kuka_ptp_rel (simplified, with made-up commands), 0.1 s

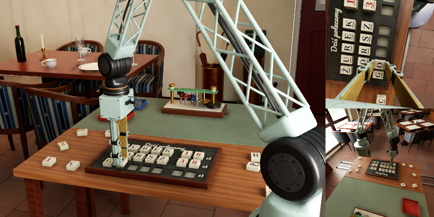R joints 30 36 114 0 30 -31, 628 -350 56, 0 0 -100, 0 100 0, 43. Torso joints 12. Base. Camera 79 854 690, 29 -90 -33, -95 -30 -2

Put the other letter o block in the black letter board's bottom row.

PTP_REL {A1 0.06, A2 0.14, A3 -0.08, A4 -0.01, A5 -0.05, A6 0.44}
GRIP(33.9)
